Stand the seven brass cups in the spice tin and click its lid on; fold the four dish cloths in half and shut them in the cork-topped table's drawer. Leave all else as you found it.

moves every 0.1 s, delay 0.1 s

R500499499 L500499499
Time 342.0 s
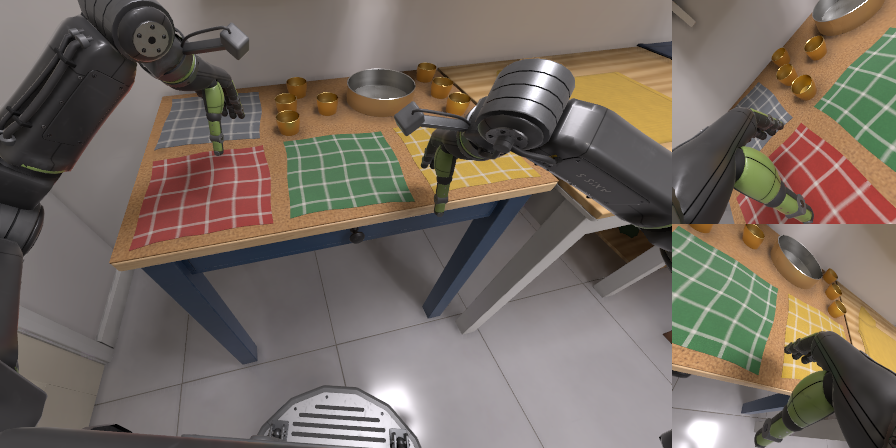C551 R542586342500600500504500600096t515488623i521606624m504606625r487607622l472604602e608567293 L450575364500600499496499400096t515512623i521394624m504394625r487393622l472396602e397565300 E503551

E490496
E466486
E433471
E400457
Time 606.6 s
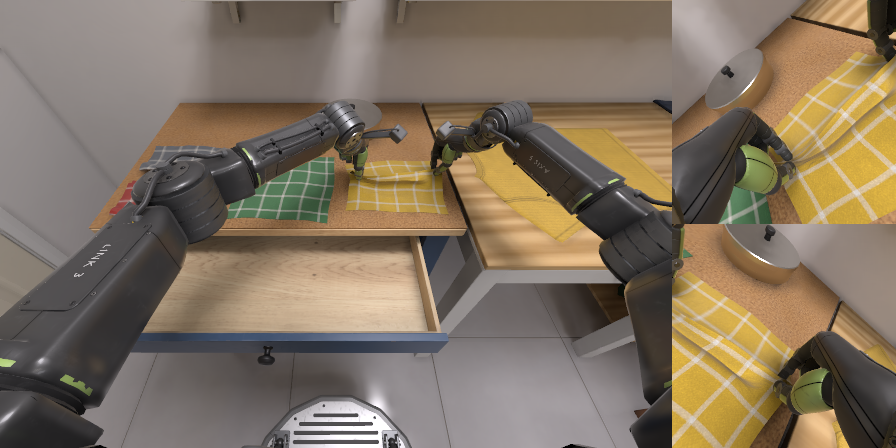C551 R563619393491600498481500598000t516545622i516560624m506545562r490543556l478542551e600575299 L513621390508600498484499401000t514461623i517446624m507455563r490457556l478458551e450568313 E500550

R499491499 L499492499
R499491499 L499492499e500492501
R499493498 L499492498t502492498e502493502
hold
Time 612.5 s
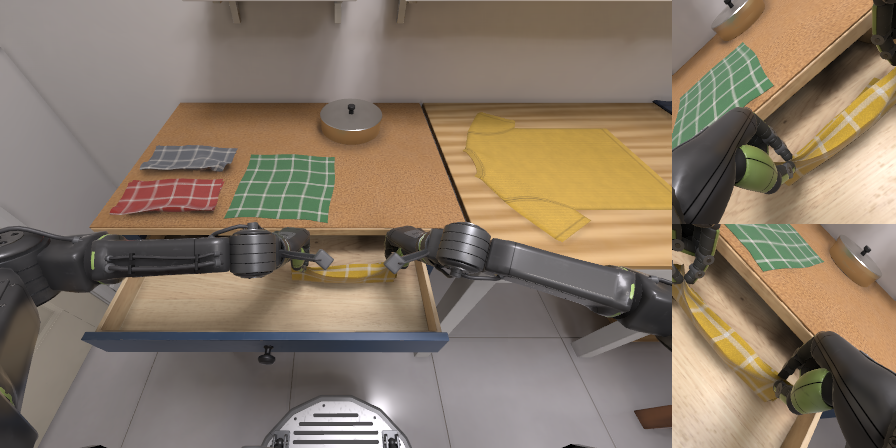C550 R531638333492600497465500594000t516545622i516560624m506545562r490543556l478542551e614586281 L481639332509600498483500401000t514461623i516446624m507455563r490457556l478458551e398579293 E500550

R500509487500498500500 L499510487
R499509487 L499508488
R499509488500498500500 L500508488
R500508488 L500508488500501500500
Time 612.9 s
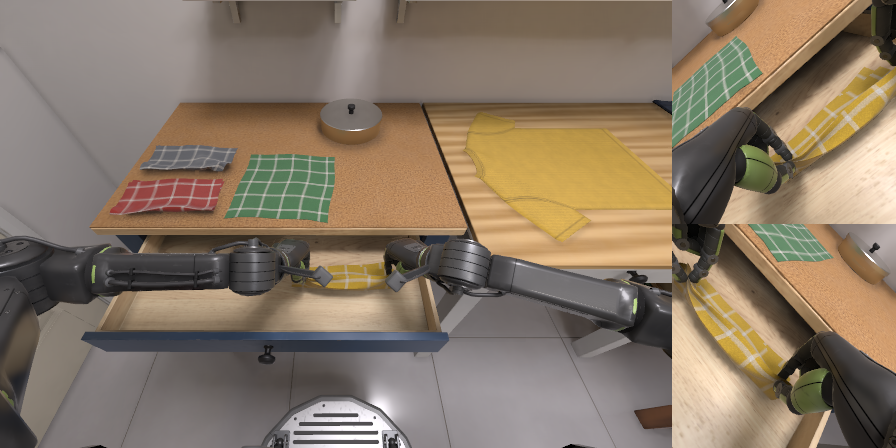C550 R531642328492600497463500593000t516545622i516560624m506545562r490543556l478542551e615588278 L481643328509600498483500402000t514461623i516446624m507455563r490457556l478458551e398582292 E500550

R500507488500498500500 L500507489
R500507488500498500500 L500507489
R500507488500498500500 L500507488
R500507489 L500507488
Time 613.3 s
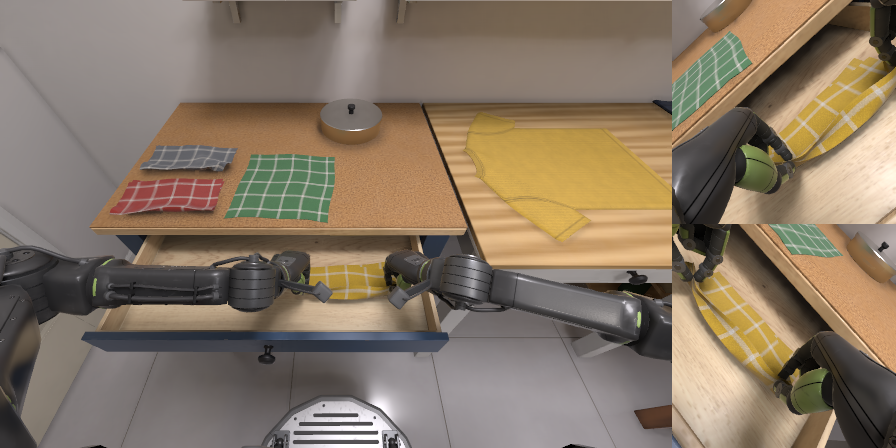C550 R532646322492600496460500592000t516545622i516560624m506545562r490543556l478542551e617589275 L482647322509600498482500402000t514461623i516446624m507455563r490457556l478458551e397586290 E500550

R499507488500498500500 L499507488
R499507488 L499507488500501500500
R500506488500498500500 L500507488
R500506490 L500505490
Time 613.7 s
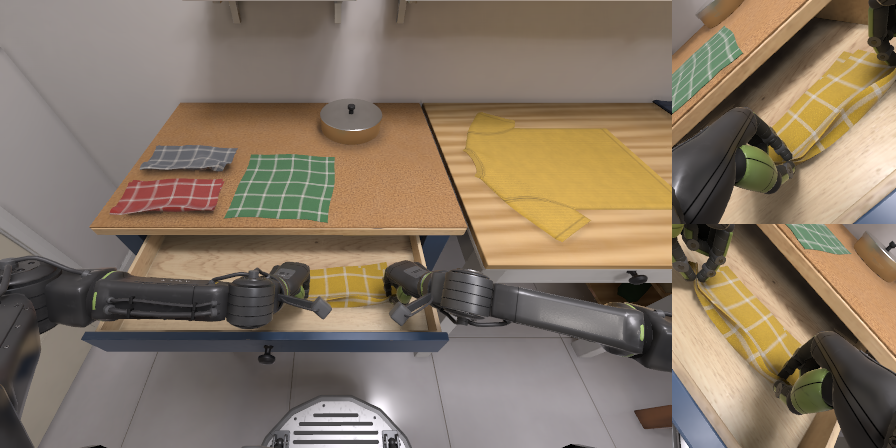C550 R531650317492600496458500591000t516545622i516560624m506545562r490543556l478542551e618590272 L482651317509600498481500402000t514461623i516446624m507455563r490457556l478458551e397588288 E500550

R500504492500499500500 L500504492e500501499
R500502495 L500502495
R500500498 L500500498
hold
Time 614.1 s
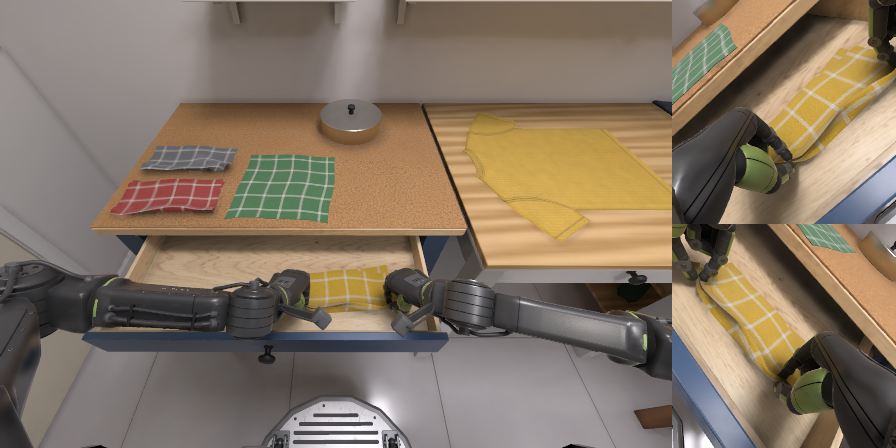C550 R532651316492600496457500590000t516545622i516560624m506545562r490543556l478542551e618591271 L482652315509600498481500402000t514461623i516446624m507455563r490457556l478458551e397589287 E500550

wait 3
L500499500
hold
hold
L500499500
hold
hold
Rt500502499i501495499m500500501r500500501 Lt502494498i501506498m500500501
Rt499493501i500501500m500500503r500499502l501498502 Lt501502500i500497500m500499503r500501502l500500502
Rt499483502i499507501m500500506r500498506l501498506 Lt501511501i499488501m500501508r500502507l501502507
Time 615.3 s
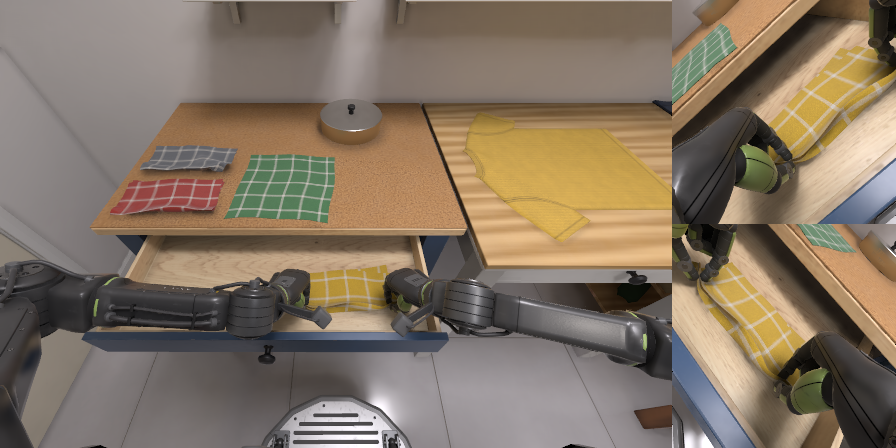C550 R532651316492600496457500590000t516543622i516559624m507545563r490542557l478541551e618591271 L482652316509600498481500402000t514461623i517446624m507455564r490458557l478458551e397589287 E500550

Rt499481502i499510501m500499507r500498509l500498505 Lt501514501i499485501m500501509r500502509l500501505
Lt500513501l500501503
Rl500500502 Lt500507500m500501504r500500504l500500502
Rm500500502r500500502 Lt500502500i499498500m499500502
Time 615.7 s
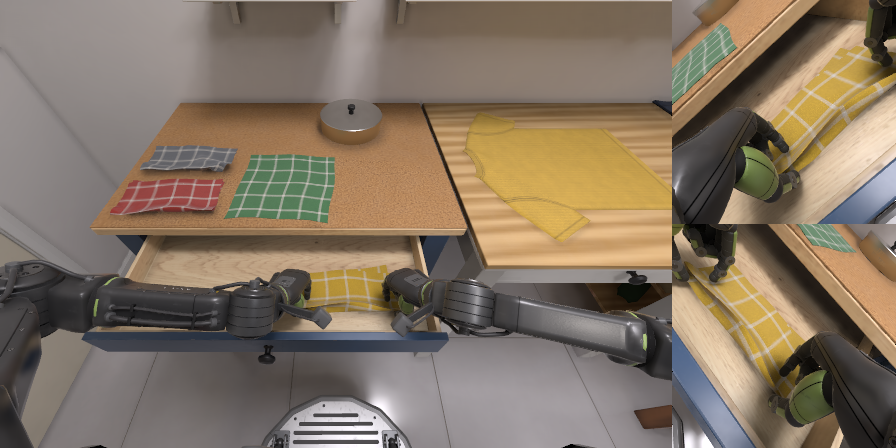C550 R532651316492600496457500590017t515525624i515569625m507544570r490540565l478539557e618591271 L482652316509600498481500402016t515475624i516431625m507456573r490460565l478460557e397589287 E500550

Rm500500502l501500502
R500498499m500500502 Ll500500501
Rm500500502l500500502 L500498499
Rm500500502
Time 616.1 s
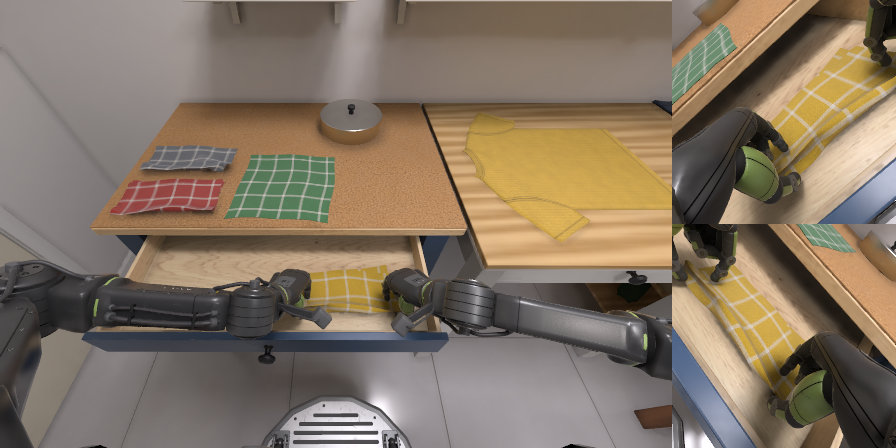C550 R532651315492600496457500590018t515524624i515570625m507544572r490540566l479539558e618591271 L482652316509600498481500402017t515476624i515430625m506456574r490459566l478460559e397589287 E500550

R500498500l500500501 Ll501501501
L500498500
R499498499
R499498499 L500498499
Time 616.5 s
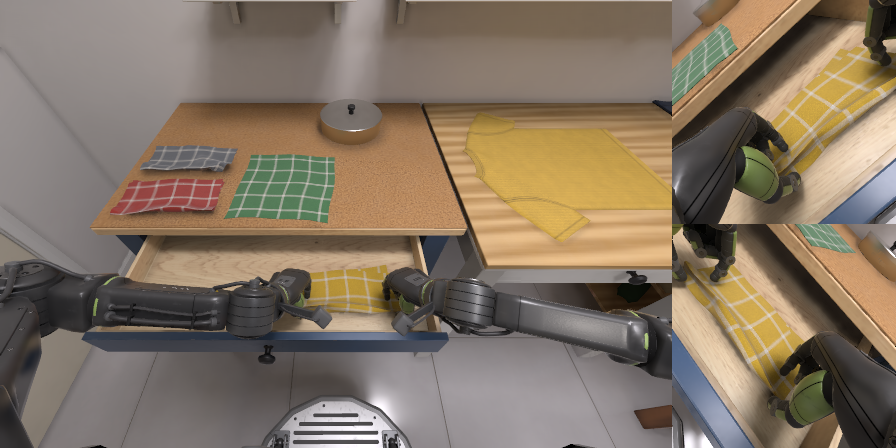C550 R532651316492600496457500590018t515524624i515570625m507544574r490540566l479539560e618591271 L482652316509600498481500402017t515475624i515430625m506456574r490460566l479461560e397589288 E500550

hold
R500498499 L499498499
hold
hold
hold
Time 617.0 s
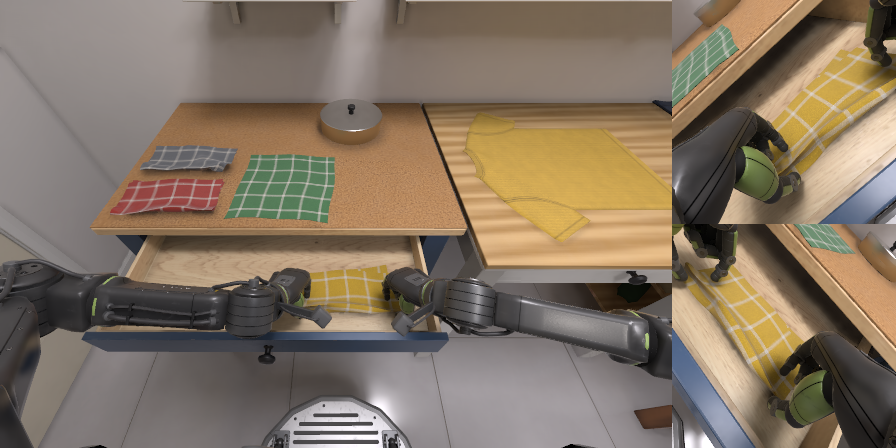C550 R532650316492600496457500590018t515524624i515570625m507544574r490540566l479539560e618590271 L482651316509600498481500402017t515475624i515430625m506456574r490460566l479461560e397589287 E500550

hold
R500499500
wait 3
R500495500 L500495500
R500489501 L500489500
R500483502 L499484501
R501480504 L498481502
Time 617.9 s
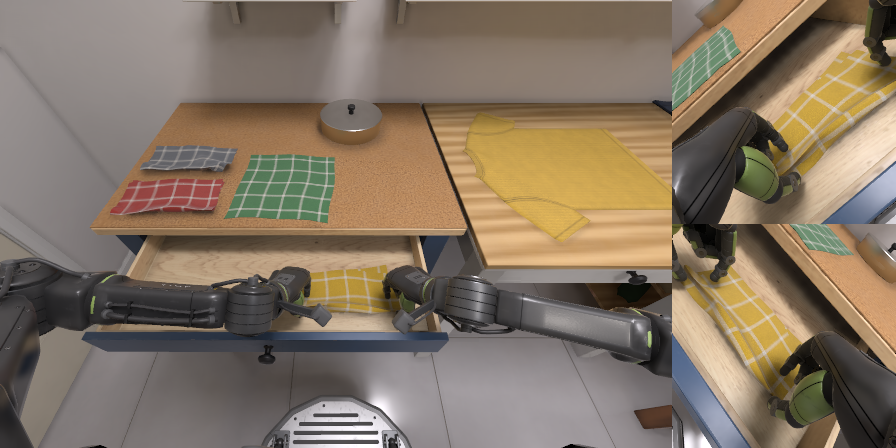C550 R532648316492600496457500590018t515524624i515570625m507544574r490540566l479539560e619589272 L482649316509600498481500402017t515475624i515430625m506456574r490460566l479461560e396587288 E500550

R500480507500502500500 L497480505
R500482511500503499500 L496481508500499500500
R499485513500504500500 L496483511500498500500
R500486514501505500500 L496486511500498500500e498489504
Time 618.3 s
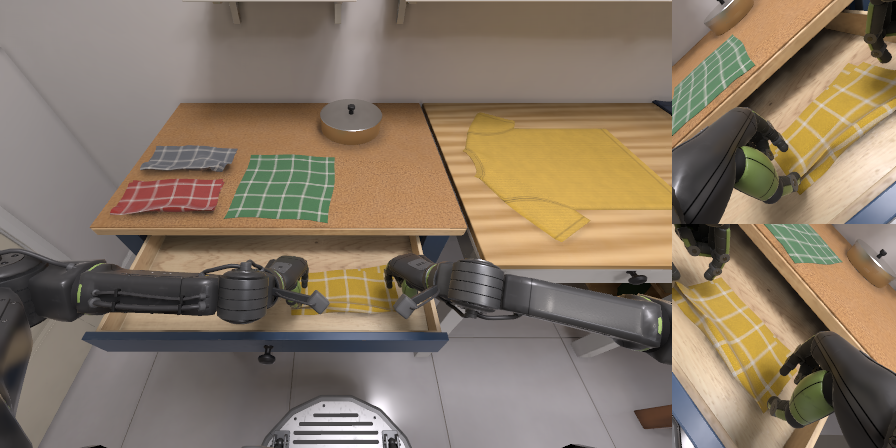C550 R532641319492600496459500591018t515524624i515570625m507544574r490540566l479539560e618587274 L481642318509600498481500402017t515475624i515430625m506456574r490460566l479461560e395584289 E500550

R500489511500504500500 L496489509e498490503
R500492507500503500500 L497492506500499500500e499493502
R500496503
hold
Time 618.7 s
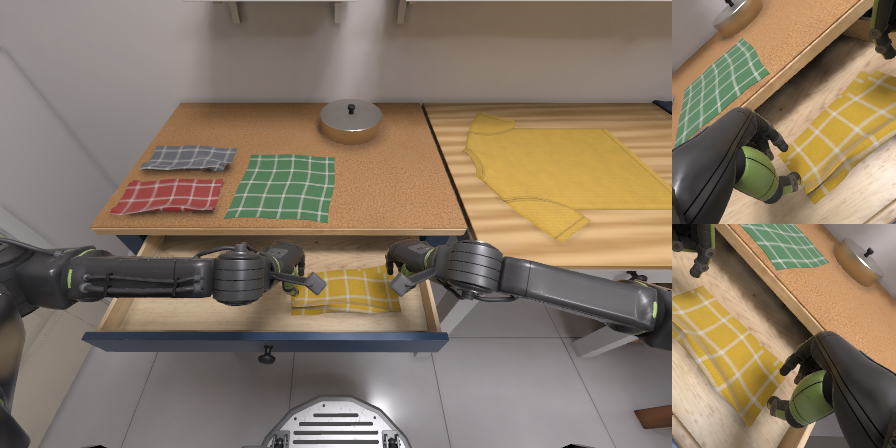C550 R532636324492600497465500594018t515524624i515570625m507544574r490540566l479539560e617586277 L479637322509600498484499401017t515475624i515430625m506456574r490460566l479461560e395580290 E500550

L500499500
hold
L500499499t500495500i500504500
R499500500 L500500498500501500500
R499502500 L500501497499503501500i500504500
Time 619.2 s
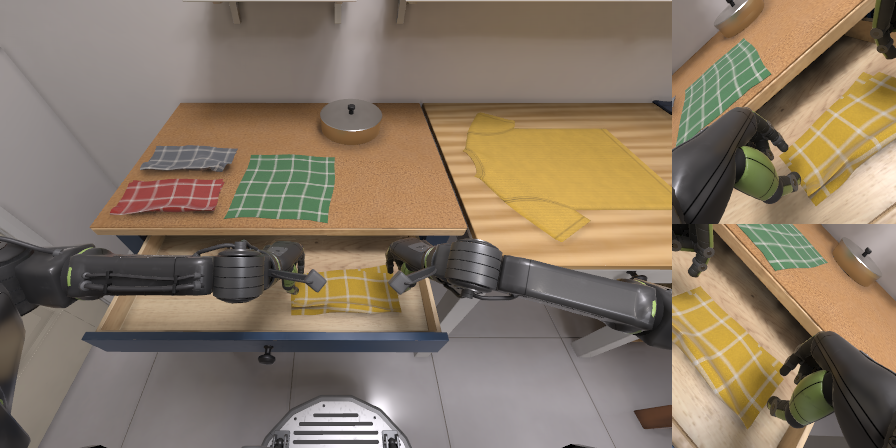C550 R532636324492600497465500594018t515524624i515570625m507544574r490540566l479539560e617586277 L479637323509600498483499401014t515473624i515432625m506456574r490460566l479461560e394580290 E500550

R499505501 L500503496498505501500t500496500i500505500
R499506502 L500504496497507501500t500496500
R498507503 L499504496497507502500i500505500
R498508503 L500503495497507502500t500496500i501505500
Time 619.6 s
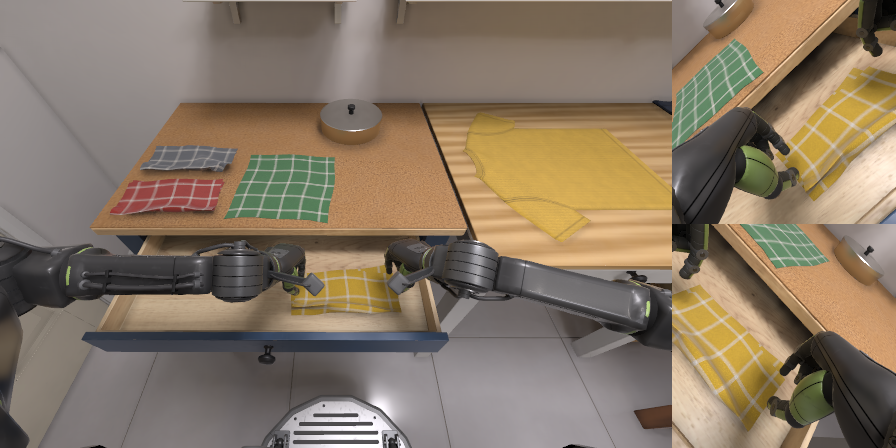C550 R531639325492600497465500594018t515524624i515570625m507544574r490540566l479539560e616587278 L479639321507600494476496403006t515468624i515437625m506456574r490460566l479461560e394579290 E500550

R499509503 L500504495497507501500t500496500i501505500
R499509503 L500504495497507501500t500496500i501505500
R498508502 L500504495497507501500t500496500i500505500
R498507502 L500504495497507501500t500496500i500505500
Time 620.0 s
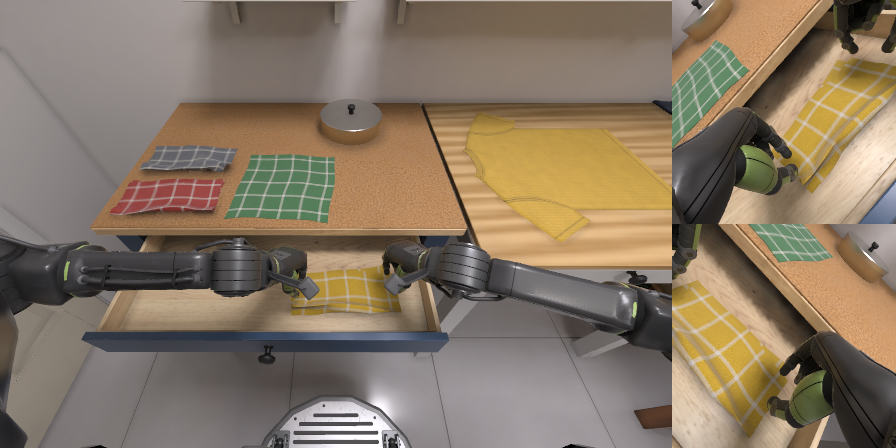C550 R531642327492600497465500594018t515524624i515570625m507544574r490540566l479539560e615589278 L479640319505599489467491406000t515464624i516442626m506456574r490460566l479461560e393578290 E500550

R499506502 L500504496497507501500t499496500i500505500
R499505501 L500504496497507502500t500496500i501504500
R500504500 L501504495497507502500t500498500
R500503500 L501504495497507501500t500494498i501507498m500500499r500500499l500500499
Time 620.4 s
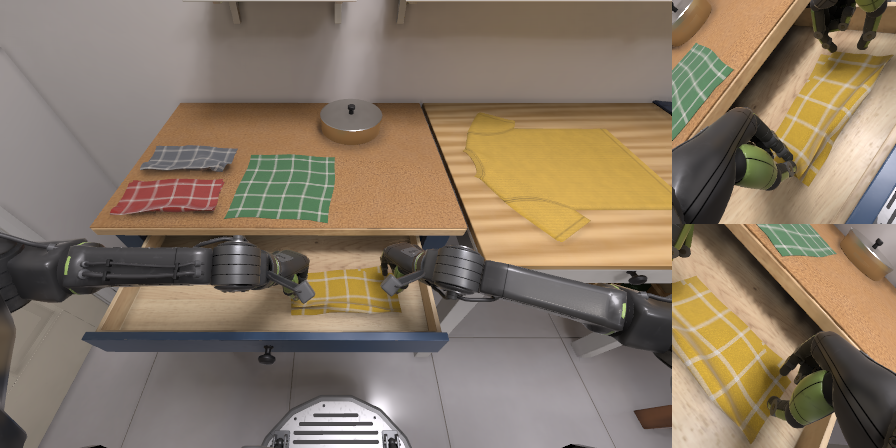C550 R530645328492600497465500593018t515524624i515570625m507544574r490540566l479539560e614590278 L479642318501599485458486410000t515460625i516447626m506456574r490460566l479461560e393577290 E500550

R500503500 L500504495497507501500t501490497i502512496m501500497r500500497l500500497
R499502500 L500504495497507502500t501491497i501510497l501500497
R499502500 L501504495497506501500t500495498i500505498m500500497r500500497
R500503500 L500504496498506501500t501496499i500503499m500500497r500500497l500499498
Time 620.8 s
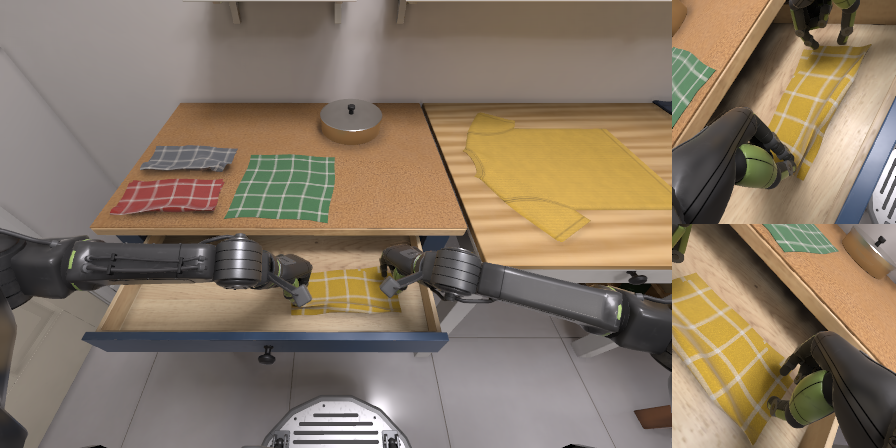C550 R530647328492600497465500594018t515524624i515570625m507544574r490540566l479539560e614591278 L479645315497598479448481417000t515460625i517450625m507456571r490460564l479461557e394576291 E500550

R500503500 L500503497498505501500t500497499i500499500m500500499r500499499l500499500e501496503
R499502500 L500502498499503501500i500499500m500500502r500500501l500500501
R499502499 L500502498499502501500r500500502l500500502
R500503499 L500503497499502500500m500500503r500500502l500500502
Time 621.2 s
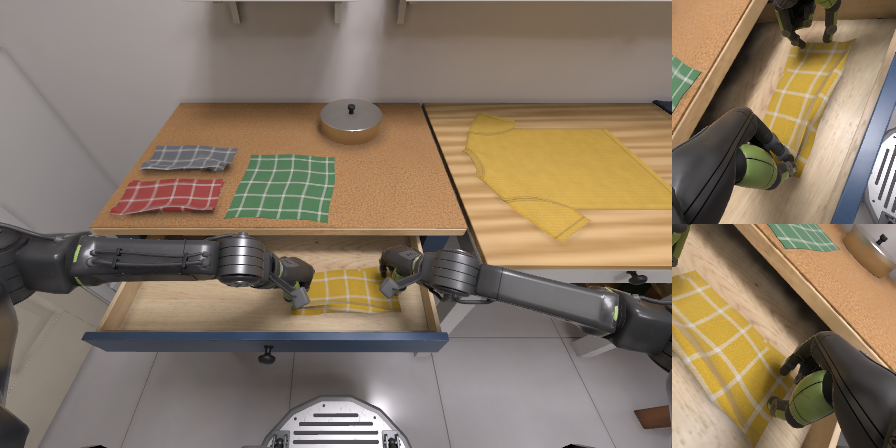C550 R530649329492600497465500594018t515524624i515570625m507544574r490540566l479539560e613592278 L479646314494597477443478420000t515461625i517450625m506456570r490459563l479460556e395575292 E500550

R500503499 L500504498499502500500l500500502
R500503500 L500505498499502501500r500500501
R500503500 L500505498499502501500i500499500m500500501
R500503499 L500506498499502500500
